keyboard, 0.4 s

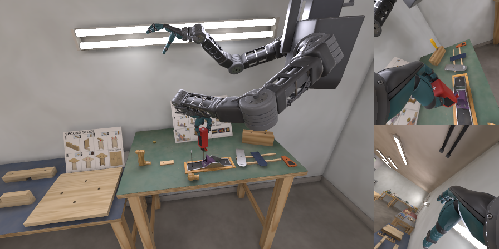R -156 31 954, -81 57 -11, -57 -82 -7, 96, tips 15 -12 123, 21 106 124, 4 106 125, -13 107 122. L 59 458 764, 1 100 -2, -83 0 -56, 36, tips 15 -21 124, 24 -71 125, 6 -72 125, -10 -43 56. Base. Camera 680, -3 47 88, 100 5 0

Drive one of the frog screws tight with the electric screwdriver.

L> x15
